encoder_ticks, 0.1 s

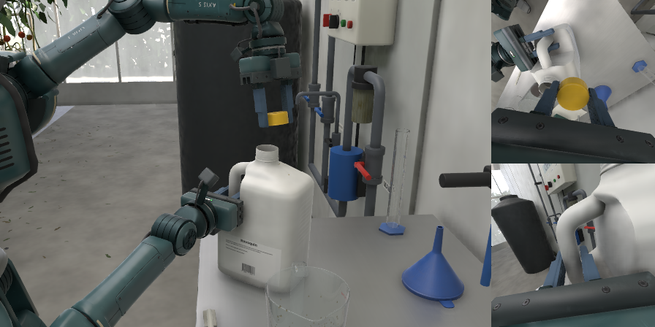R joints 33 17 -53 99 -142 15 1, 516 103 162, 56 83 1, 83 -56 -3, 24. L joints 126 13 -128 58 -41 78 147, 590 105 311, 10 -17 -98, 89 45 1, 46. Torso joints 470. Camera 477 -786 537, 6 94 -33, 100 -6 0
2421,2243,1448,3177,433,2213,2056,24,3478,2201,587,2708,1586,2931,3725,46,470

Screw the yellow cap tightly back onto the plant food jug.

2410,2239,1448,3179,420,2207,2047,1,3463,2103,601,2613,1589,3031,3688,36,470
